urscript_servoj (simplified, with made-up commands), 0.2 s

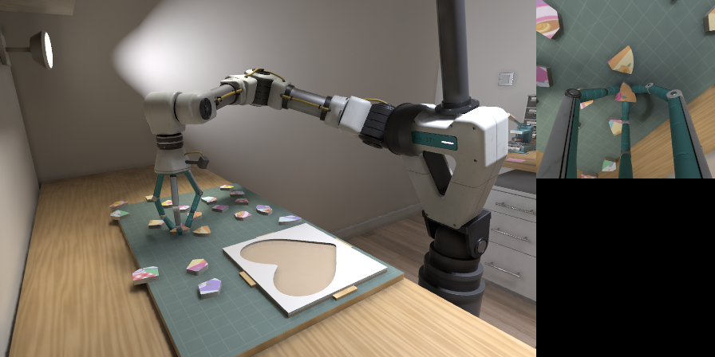R joints 132 46 -115 98 107 -83 29, 681 -269 829, 0 0 -100, 95 31 0, 26, tips 0 -19 199, 17 10 199, -17 10 199. Torso joints 158. Base. Camera 794 505 1169, -40 -87 -28, -90 43 -3
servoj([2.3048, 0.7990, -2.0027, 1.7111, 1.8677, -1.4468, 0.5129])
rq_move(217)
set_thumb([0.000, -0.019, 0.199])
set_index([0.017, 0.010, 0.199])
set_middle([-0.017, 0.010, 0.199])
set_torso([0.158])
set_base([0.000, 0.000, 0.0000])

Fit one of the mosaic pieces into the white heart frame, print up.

servoj([2.3120, 0.7990, -1.9974, 1.7082, 1.8744, -1.4578, 0.5109])
rq_move(239)
set_thumb([0.000, -0.012, 0.197])
set_index([0.008, 0.005, 0.196])
set_middle([-0.007, 0.004, 0.196])
